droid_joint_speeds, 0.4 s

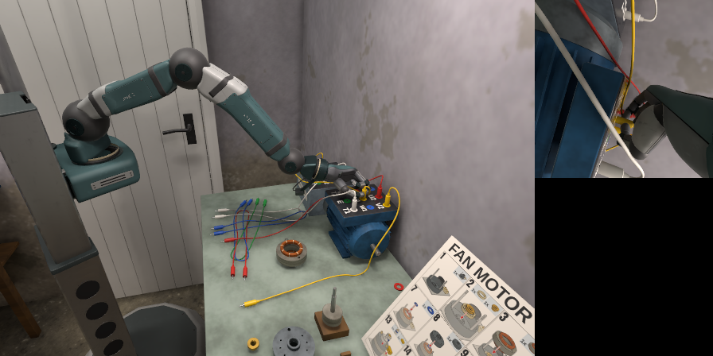R joints 46 61 80 -33 -68, 579 -581 171, 7 -89 -45, 99 3 10, 0, tips 12 37 104, 19 57 108, 7 45 63. Torso joints 754. Base. Camera -112 -967 657, 56 67 -49, 75 -66 -3

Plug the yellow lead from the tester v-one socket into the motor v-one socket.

[0.00, -0.05, 0.04, -0.02, 0.02, 1.00, 0.000, 0.000, 0.000, 0.000, 0.000, 0.000, 0.000, 0.000, 0.000, 0.001, 0.000, 0.000, -0.002]
